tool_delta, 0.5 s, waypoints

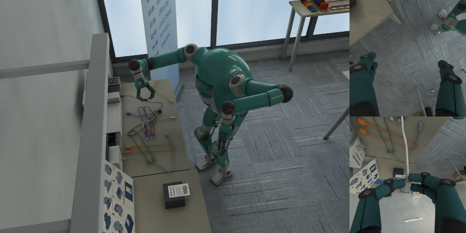R -223 1258 1481, 33 75 -57, 87 -1 49, 6, tips 0 -13 129, 12 9 130, -12 11 131. L 220 1317 1192, -1 100 -1, 42 1 91, 126, tips 0 75 145, 12 -74 147, -12 -74 147. Base. Camera 2312, -3 69 73, 100 5 0

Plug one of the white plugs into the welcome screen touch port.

R463497396499457500494t500511493i500492496m500489494 L500500500 B500500500
